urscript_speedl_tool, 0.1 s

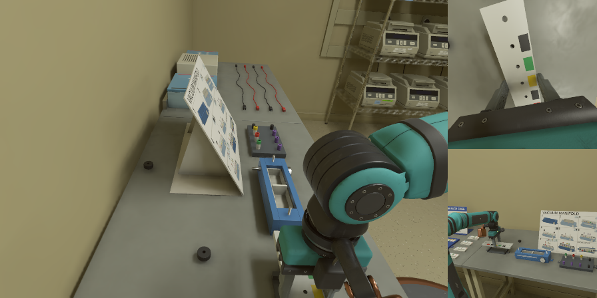R 151 396 241, 0 100 0, 100 0 1, 58. Base. Camera 468, 3 52 86, 100 -6 0

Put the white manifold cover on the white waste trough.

speedl(in_tool([0.216, 0.016, -0.039, 0.00, 0.00, 0.00]), a=5)
rq_move(145)
set_base([0.000, 0.000, 0.00])
